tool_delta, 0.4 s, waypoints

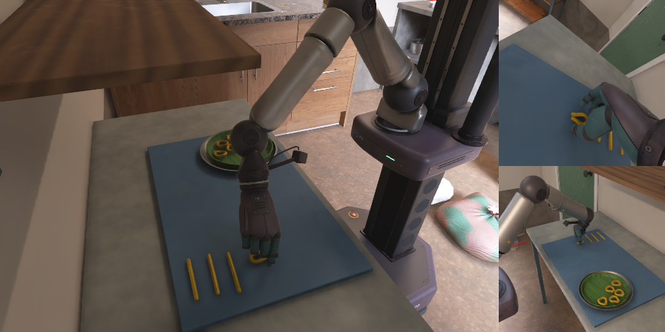R 32 550 454, -1 100 0, 19 0 -98, 26, tips 15 17 125, 15 74 126, 7 43 73, -10 40 65, -22 40 59. Base. Camera 586, 0 59 81, 100 1 0

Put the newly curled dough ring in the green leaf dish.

R490501499501501601516t500490499i500512499m500500501r500500500l500500500 B500500500
